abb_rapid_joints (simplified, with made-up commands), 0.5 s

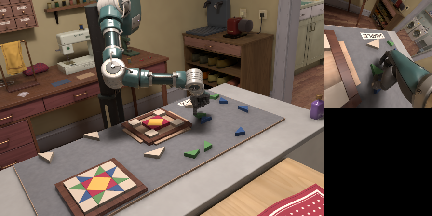R joints 15 48 -25 86 87 -74 -79, 440 -249 40, -1 1 -100, 7 100 1, 22, tips 17 21 107, 17 73 108, 6 44 74, -10 40 66, -21 39 59. Torso joints 895. Base. Camera 631 -1502 664, -25 87 -42, 97 23 -9
MoveAbsJ [14.8,48.3,-25.5,86.5,87.0,-74.2,-79.4], v10, fine, tool0;
g_MoveTo 22.1;
Set_thumb [16.7,21.1,106.7];
Set_index [17.1,72.9,108.3];
Set_middle [6.5,43.5,74.1];
Set_ring [-9.9,40.3,65.8];
Set_little [-21.1,39.5,59.2];
Set_torso [895.0];
Set_base [0.0,0.0,0.0];

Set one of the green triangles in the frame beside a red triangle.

MoveAbsJ [15.5,46.9,-26.0,84.6,85.8,-73.0,-79.7], v30, fine, tool0;
Set_middle [6.5,43.6,73.6];
Set_ring [-10.0,40.4,65.2];
Set_little [-20.8,39.5,59.2];
